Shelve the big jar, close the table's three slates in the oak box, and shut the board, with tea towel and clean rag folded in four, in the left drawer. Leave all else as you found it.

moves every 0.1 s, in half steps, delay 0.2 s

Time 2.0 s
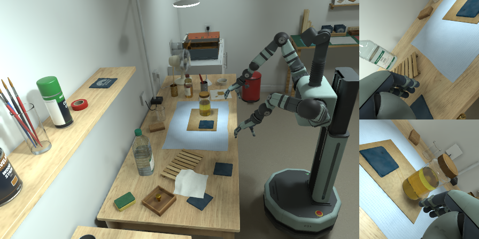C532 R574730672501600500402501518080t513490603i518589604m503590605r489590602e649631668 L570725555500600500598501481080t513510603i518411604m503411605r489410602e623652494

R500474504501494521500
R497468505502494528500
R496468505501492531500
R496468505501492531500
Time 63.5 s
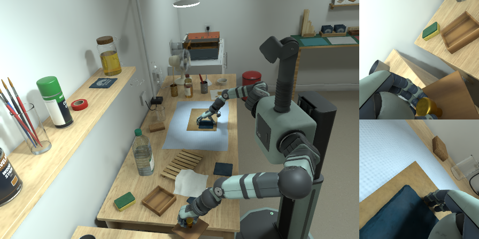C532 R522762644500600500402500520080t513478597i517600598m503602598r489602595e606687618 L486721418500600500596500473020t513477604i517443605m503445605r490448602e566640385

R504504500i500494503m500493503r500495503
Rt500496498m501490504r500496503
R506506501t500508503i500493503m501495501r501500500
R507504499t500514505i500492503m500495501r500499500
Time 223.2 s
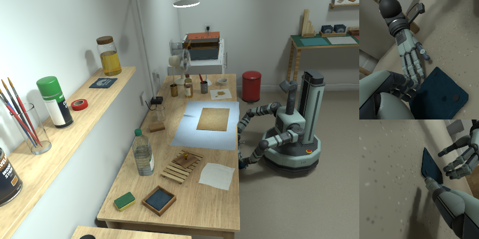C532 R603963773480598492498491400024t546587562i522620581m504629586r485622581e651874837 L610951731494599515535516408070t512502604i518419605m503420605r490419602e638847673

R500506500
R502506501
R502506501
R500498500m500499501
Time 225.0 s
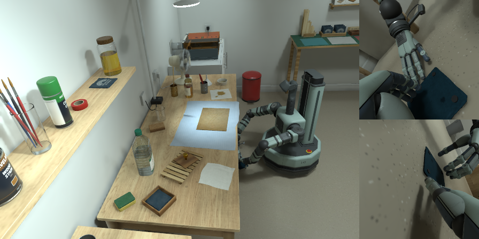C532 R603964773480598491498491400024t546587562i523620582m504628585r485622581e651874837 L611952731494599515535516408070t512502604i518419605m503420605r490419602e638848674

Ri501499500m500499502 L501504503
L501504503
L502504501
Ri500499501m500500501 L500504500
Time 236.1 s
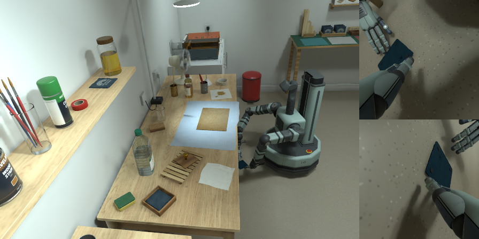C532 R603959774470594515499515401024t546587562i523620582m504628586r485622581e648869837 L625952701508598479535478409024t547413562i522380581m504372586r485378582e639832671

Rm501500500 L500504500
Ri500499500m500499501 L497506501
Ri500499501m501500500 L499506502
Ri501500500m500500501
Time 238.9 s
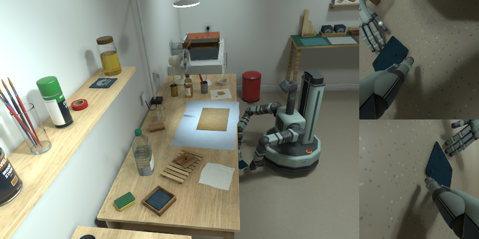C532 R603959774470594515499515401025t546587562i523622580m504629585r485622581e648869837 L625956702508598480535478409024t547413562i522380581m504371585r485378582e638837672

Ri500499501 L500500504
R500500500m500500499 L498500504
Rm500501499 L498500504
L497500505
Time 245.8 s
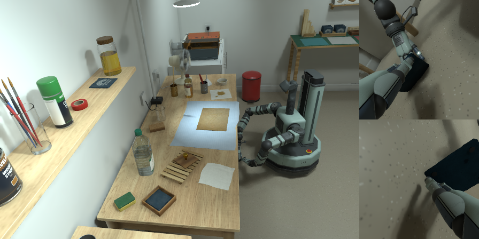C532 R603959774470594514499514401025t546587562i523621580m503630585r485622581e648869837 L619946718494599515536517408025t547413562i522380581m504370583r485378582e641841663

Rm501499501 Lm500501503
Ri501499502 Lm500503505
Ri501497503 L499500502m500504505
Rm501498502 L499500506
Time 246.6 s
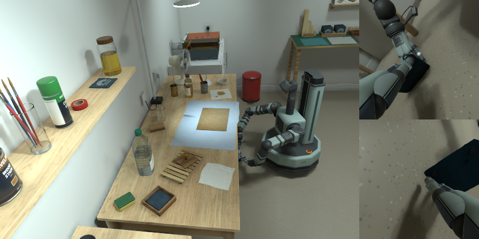C532 R603959774470595514499514401024t546587562i523620581m503629586r485622581e648869837 L619946719494599516536517408024t547413562i522380581m504372586r485378582e641841664

L497500512
Ri500498502 L497498512
Ri500499501 L495498511
L495498511
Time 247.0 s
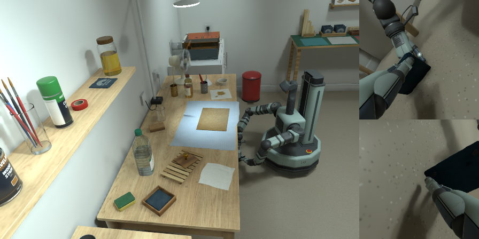C532 R603959774470595514499514401024t546587562i523620582m503629586r485622581e648869837 L618947721494599516536517408024t547413562i522380581m504371586r485378582e640841665

Ri500498501m501499501 L497500510
L497500510m500500499
L497498512
Ri500499502 L495498511
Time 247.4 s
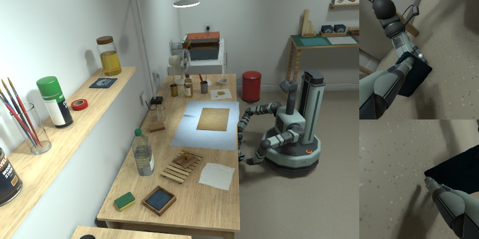C532 R603959774470595514499514401024t546587562i522620581m503629586r485622581e648869837 L617947724494599516536517408024t547413562i522380581m504372586r485378582e640841667

Ri501500501 L495498511
L496498509
Ri500498502 L496496509
L497498510
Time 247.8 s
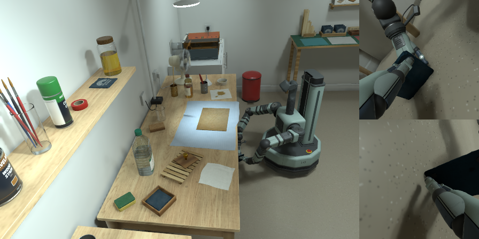C532 R603959774470594514499514401025t546587562i523621581m503629585r485622581e648869837 L616946726494599516536517408024t547413562i522380581m504372586r485378582e639841669

L498498508
Rm501499502
hold
hold
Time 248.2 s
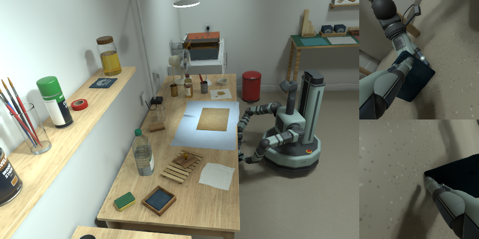C532 R603959774470595514499514401024t546587562i522620581m504629585r485622581e648869837 L615946728494599515536517408024t547413562i522380581m504372586r485378582e639841670

R498496504
R498492504m502497503
R498486504 L499500502
R499480502i500501500m500500499
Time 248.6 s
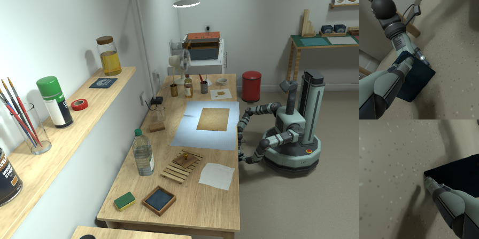C532 R603959774471594514499515401024t546587562i522619582m504628587r485622581e648868838 L615946728494599516536517408024t547413562i522380581m504372585r485378582e639841670

R500476500i500501499m499502497 L499498502
R500476500i500501499
R499476502 L499498502
R499478502i500499500
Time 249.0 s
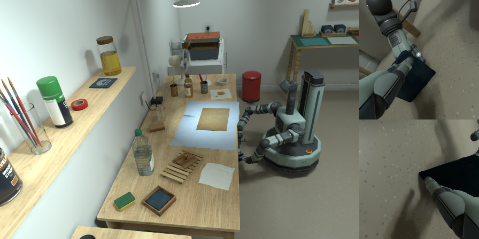C532 R603954775470594515499515401024t546587562i522619583m504628586r485622581e648866839 L615946728494599516536517408024t547413562i522380581m504372585r485378582e639841670

R500482500i500502497
R500486500
R500492500 L499500502
L498500504
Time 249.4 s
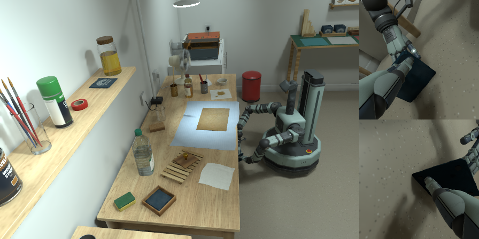C532 R602951775470594515499515401023t546587562i522617585m504629586r485622581e648864840 L615946728494599516536517408024t547413562i522380581m504372585r485378582e639841670

L498498508
L498498508
L497498507
L497500507
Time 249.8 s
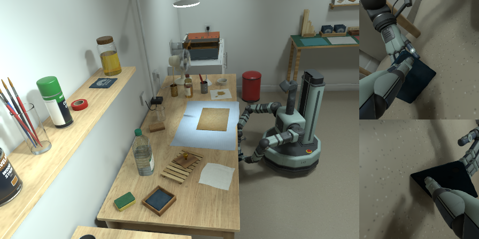C532 R602950775470594515499515401023t546587562i522618585m504629586r485622581e648863840 L615946729494599516536517408024t547413562i522380581m504372585r485378582e638842671

L496500509
L496498509
L498498508
hold
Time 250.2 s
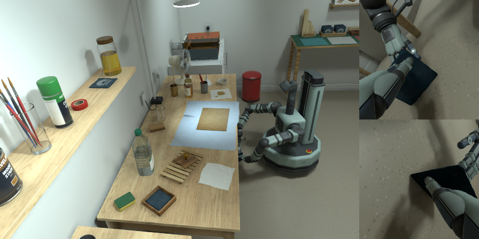C532 R602950775470594515499515401023t546587562i522618585m504628586r485622581e648863840 L614946731494599516536517408024t547413562i522380581m504372585r485378582e638842672

L499498502
Ri500499500
Ri500502497
Rm500501499
hold
R500500500
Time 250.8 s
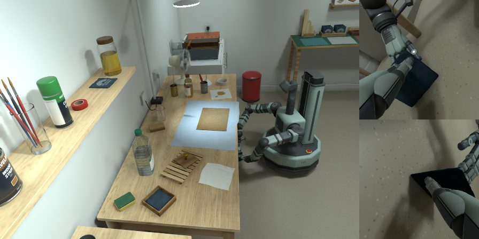C532 R602950775470594515499515401022t546587562i522617586m504628586r485622581e648864840 L614946732494599516536517408024t547413562i522380581m504372586r485378582e638842673

Rm499500500 L499500502
R499502502m500501500 L498500504
R499502502
L501498503
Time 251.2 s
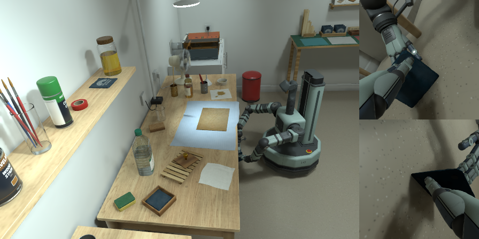C532 R602951775470594515499515401023t546587562i522618585m503628586r485622581e648864840 L613946732494599516536517408024t547413562i522380581m504372586r485378582e638842673

Rm500500499
hold
Rm500502498
Rm500501498
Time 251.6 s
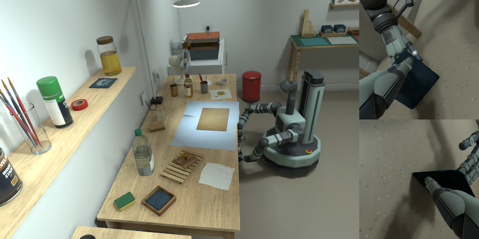C532 R602951775470594515499515401023t546587562i522618585m503628587r485622581e648864840 L613946733494599516536517408024t547413562i522380581m504372585r485378582e638842673

Rm501502498
Rm501502498 Lt501501500i500500501
Lt513512507i499506507m500503504r500501501
Ri500499500 Lt519535522i497515515m500514512r501507507
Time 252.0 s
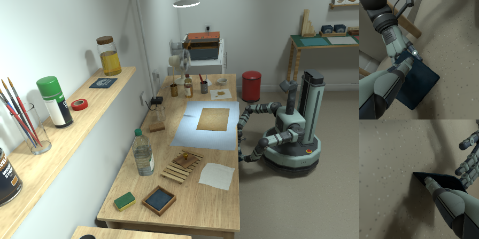C532 R602951775470594515499515401022t546587562i522618585m503627588r485622581e648864840 L613946733494599516536517408024t547413562i522380581m504372585r485378582e638842673

Ri501502497m500502497 Lt506560536i496523518m500523516r502515513
Rm500501498 Lt473577537i497522515m500533515r503521515
Rm500502497 Lt453569524i498518510m500524510r503524514
Rm500502498 Lt459545508i499511505m500516504r502518508
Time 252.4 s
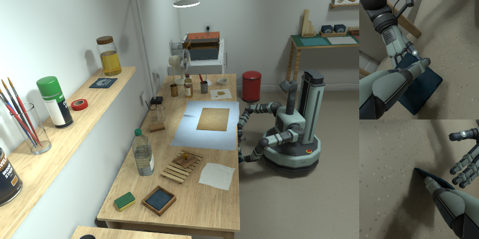C532 R602951775470594515499515401023t546587562i522617586m504629586r485622581e648864840 L613946733494599516536517408046t564451588i519397597m504388599r487388591e638842673

Rm500502498 Lt477524498m500507501
Rm500502498 Lt489510498r501504501
Rr500500501 Lt493504499
Lt495499500i500502501m500503500r500503501
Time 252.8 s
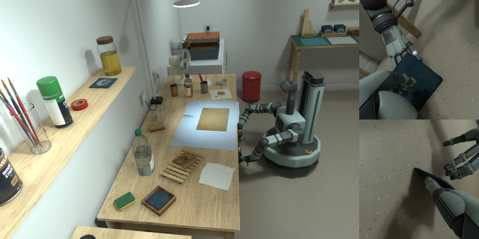C532 R602951775470594515499515401024t546587562i522618585m504629586r485622581e648864840 L613946733494599516536517408080t519508604i518411604m504410605r489409602e638842673

Rm499500499 L498492499i500501501m500502500
L496484500498500499500t499500500i500504501r500502500
L495474502495500497500t500497501i500504501m500503500r500504500
Rm500499500 L494466504493500497500t500493502i500502501m500501501r500506500
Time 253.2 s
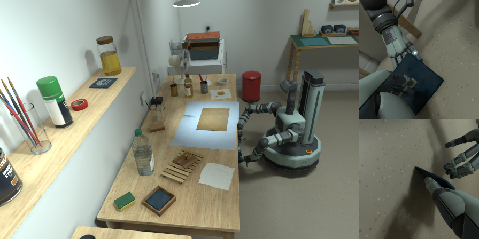C532 R602951775470594515499515401024t546587562i522618585m504629585r485622582e648864840 L613945732494599515536516408080t513509604i518412605m504412605r489412602e638840673

Ri500499500m500499501 L490460502490500497500t500481503i500505501m500505501
Ri500502497 L490460502490500497500t500497500i500497499m500502500r500501500e502460505
Rm500501499 L492460503493500497500t500499499i500500499m500506500r500502500e504460506
Ri500504495m500501500 L492460503493500497500t500503498i500501498m500504499r500504500e504460511
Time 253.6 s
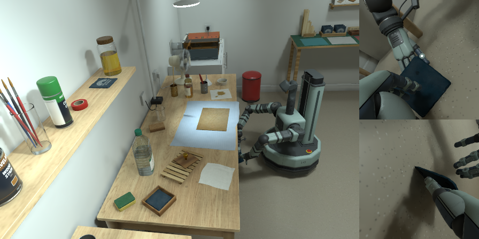C532 R602951775470594515499515401022t546587562i522617586m503628586r485622582e648864840 L611938733496600509536510407068t513499606i517420607m504415606r489417602e638831675

Rm500500501 L490466511491500496500t500499499i500504498m500507499
Rm500499501 L489474523491500496500t500496500m500505500r500505500
L488478530490500497500t500495500i500504499m500505500r500504500
Rm500500499 L487480532490500497500t500494500i500503500m500506500r500505500
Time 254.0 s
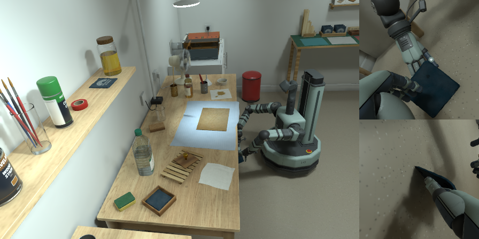C532 R602951775470594515499515401023t546587562i522618585m503629586r485622582e648864840 L609930735499600503536503407064t513499604i517424606m504421605r489421602e638823680

Ri500499500 L486480533491500496500i500506500r500505500
Ri500502497m501500500 L485484535491500496500t500496500m500505500r500505500
L485490535490498497500t500496500i500505500m500505500r500505500
L487498536490498497500t500496500i500505500m499505500r500505500
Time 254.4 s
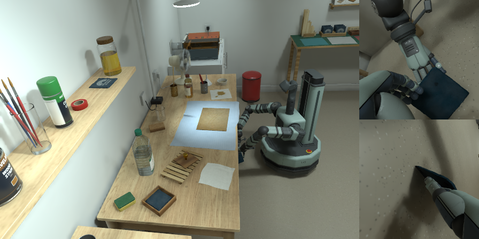C532 R602951775470594515499515401022t546587562i522617586m503628586r485622582e648864840 L607926741502600496536495407053t513494605i517429605m504428605r489426602e639820688

L486500538491498496500t500496500i500505500m499505500r500505500
L484502537491498496500t500496500i500505500m500505500r500505500
Rm500501499 L486506533492498498500t500496500i500505500m500505500r500505500
L488510530494498499500t500496500i500505500m500505500r500505500
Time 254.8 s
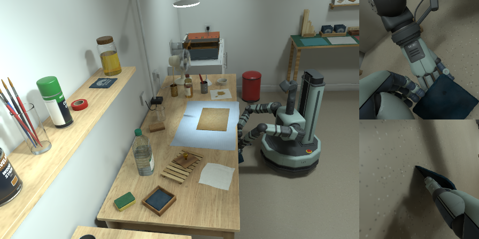C532 R602951775470594515499515401023t546587562i522618585m504627587r485622582e648864840 L604926750505599489537487408043t513490605i517435605m503433605r489432602e639822698

L491512523496500498500t500496500m500504500r500505500
Rm500501499 L495514511498500499500t500496500
L498512504t500499500m501500500
Rm499501499 Lt500492499i500505499m500502500
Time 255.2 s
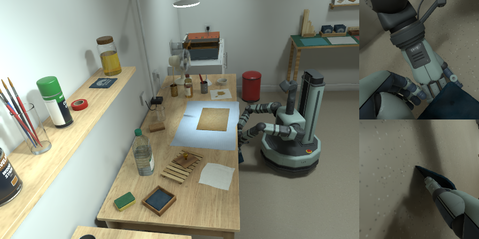C532 R602951775470594515499515401023t546587562i522618585m504628586r485622582e648864840 L601928755507599484538483409033t513485605i517440605m503439605r489438602e639826704

Rm499501499 Lt500498500i501500500m500501500
Lt500495499i500502500
Rm500501499 Lt499501500i500497500
Li500498500m500499500
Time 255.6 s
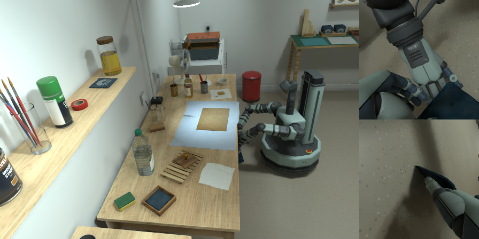C532 R602951775470594515499515401024t546587562i522618585m503629585r485622582e648864840 L601930755507599484538483409026t513480604i518442605m503440605r489439602e639826704

L501498498
Ri500499500
Ri501502497m500500501
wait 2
Ri500503496m500497503
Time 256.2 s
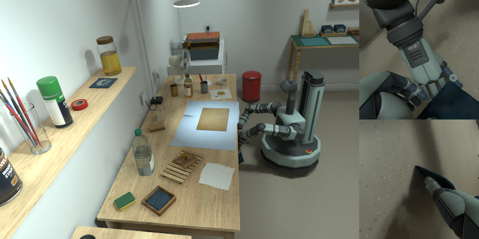C532 R602951775470594515499515401023t546587562i522617585m503630585r485622582e648864840 L601930755507599484538483409028t512481604i518440605m503439605r489439602e639826704

Rm500497503
Rm501501498 L498498499
Ri500503496m500500499 L494498499498500499500
Rm500504495 L487498498496500498500
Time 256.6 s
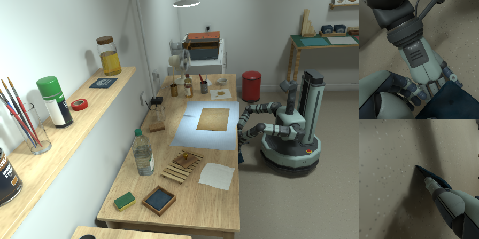C532 R602951775470594515499515401021t546587562i522618585m503624591r485622582e648864840 L601929755507599484538483409028t512481604i518440605m503439605r489439602e639826704

Rm500504495 L483500498496500498500
L483500498496500498500
Ri500499500 L483502498496498498500
L481500498494498499500
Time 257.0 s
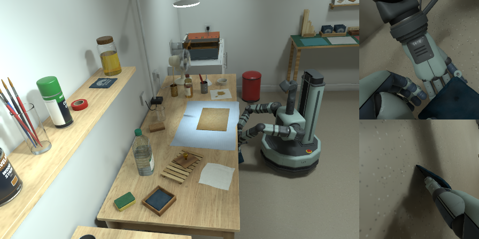C532 R602951775470594515499515401022t546587562i522618584m504626589r485622582e648864840 L598930755508598482538480410028t512481604i518440605m503439605r489439602e639828705

Ri500502497 L479500497494500499500
Rm500503496 L482502500495500497500
Rm500503495 L486508502495500497500
Rm500504495 L489512504494500499500
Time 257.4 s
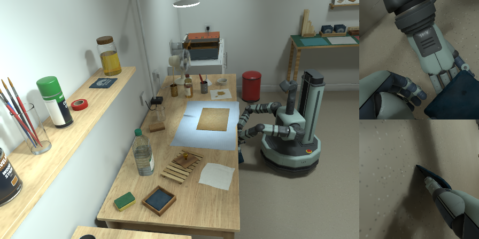C532 R602951775470594515499515401022t546587562i522617586m504626589r485622582e648864840 L594930754510597477538475411028t512481604i518440605m503439605r489439602e639831708

Rm500504494 L493514505494498499500
Rm500503494 L492514507494498499500
Rm500503495 L494516508492500498500
Rm500502494 L497514507495500497500
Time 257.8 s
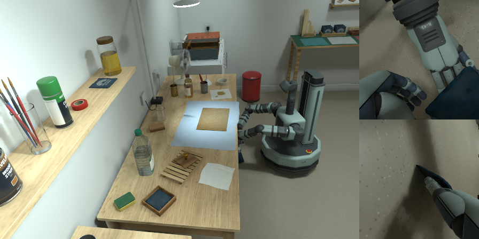C532 R602951775470594515499515401023t546587562i522618585m504628587r485622582e648864840 L591933755511596473538471412028t512481604i518440605m503439605r489439602e640837712

Rm500502494 L497510505496500498500
Rm500499498 L497504501
Rm500500497
Rm500501498 L500498500
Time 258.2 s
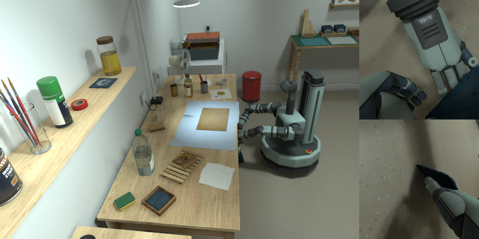C532 R602951775470594515499515401023t546587562i522618585m504629583r485622582e648864840 L591936757513594469538467414029t512481604i518440605m503439605r489439602e641842715

Rm500501498
hold
Rm500501500 L501500498
Rm500501501 L504500495500502500500
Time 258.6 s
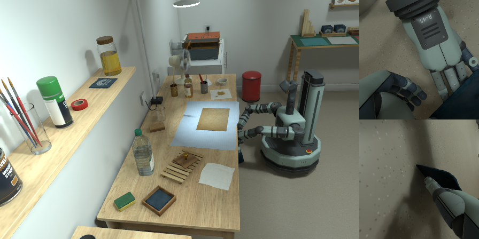C532 R602951775470594515499515401024t546587562i522618585m504629582r485622582e648864840 L591936757513594469538467414029t512481604i518440605m503439605r489439602e641842715

L507504490500504500500
Ri500499500m500500502 L510504489501506503500
Ri501502497 L510508489502506501500
L505510489
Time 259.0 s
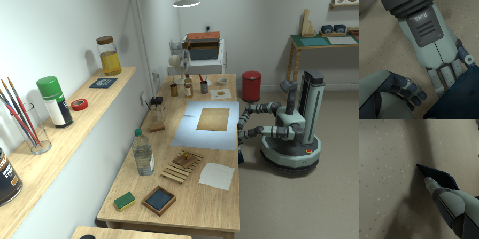C532 R602951775470594515499515401024t546587562i522618585m504630583r485622582e648864840 L592937755511594469536467413029t512481604i518440605m503439605r489439602e640841714

Rm499499501 L505514489
Rm499499502 L505514489
L504512491
Rm500499502 L503508495
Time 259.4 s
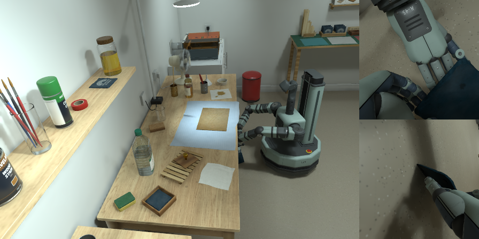C532 R602951775470594515499515401024t546587562i522618585m503629584r485622582e648864840 L593940753511595470534468412029t512481604i518440605m503439605r489439602e640842713

L502502496
Rm501500500 L501500498499500502500
hold
Li500499500r500501500
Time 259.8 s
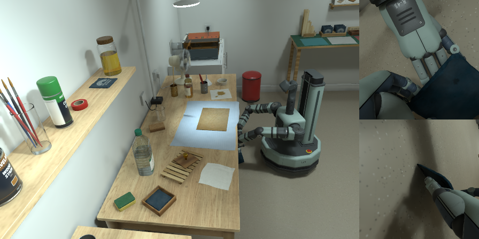C532 R602951775470594515499515401023t546587562i522618585m503628586r485622582e648864840 L593941752511595469535467412029t512481604i518440605m503439605r489439602e640842712

Lt500497500i500503500m500503500r500504500
Rm500501499 Lt500496500i500504500m500505500r500505500
Lr500505500
Rm500501499 Lt500496500i500504500m500505500r500505500
Ri500499500 Lt500497500i500504500m500505500r500505500
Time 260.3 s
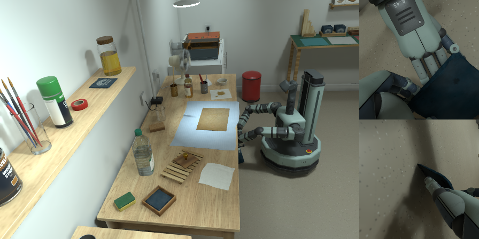C532 R602951775470594515499515401024t546587562i522618585m504629585r485622582e648864840 L593941752511594469535467412023t512478604i518443605m503443605r489443602e640842713

Ri500502497 Lt500497500i500504500m500505500r500505500
Rm500500499 Lt500497500i500504500m500505500r500506500
Ri500504495 Lt500497500i500504500m500499500r500506500
Lt500496500i500504500m500499500r500506500
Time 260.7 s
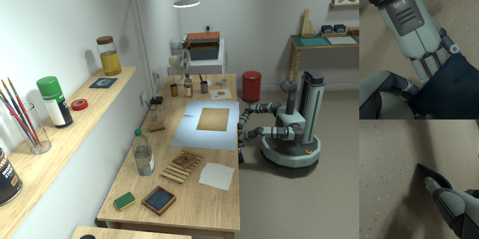C532 R602951775470594515499515401023t546587562i522617586m504630585r485622582e648864840 L593941752511594469535467412015t513475604i518447605m503448605r489449602e640842713

Rm500501498 Lt500496500i500505500m500498500r500506500
Rm500501498 Lt500496500i500505500
Ri500499500 Lt500496500i500505500
Ri500502497 Lt500496500i500504500
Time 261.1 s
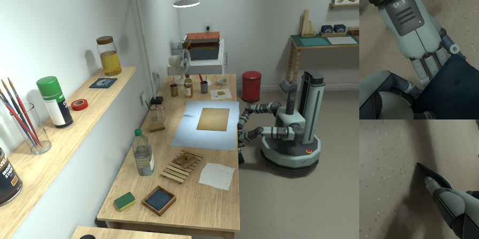C532 R602951775470594515499515401023t546587562i522618585m504627588r485622582e648864840 L593941752511594469535467412009t513471604i518451605m503447605r489456603e640842713

Lt500500499i500502500m500501500r500499499
Lt501493498i499506498m500503499
Lt501486494i499510495m500505498
Lt502481492i499512494m500506497
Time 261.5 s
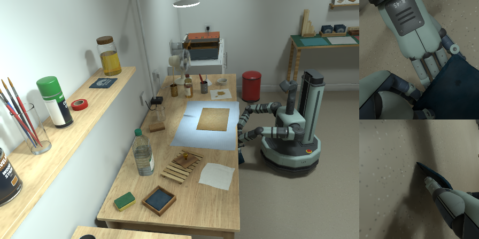C532 R602951775470594515499515401022t546587562i522618585m504627589r485622582e648864840 L593941752511594469535467412006t513469604i518453606m503448605r489457602e640842713

Lt502483493i499511495m500504498
Li499513495m500503499r500501500
hold
Lm500504499
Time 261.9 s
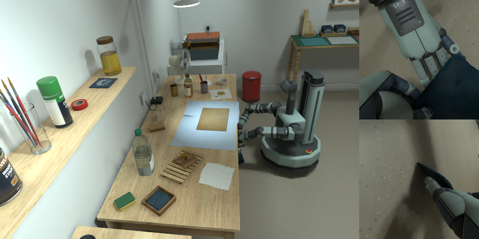C532 R602951775470594515499515401022t546587562i522618585m504627589r485622582e648864840 L593941752511594469535467412001t513466603i517453605m503451604r489456602e640842713

hold
hold
R500498509 L502496496503500499500
R502496519 L503494493504500500500
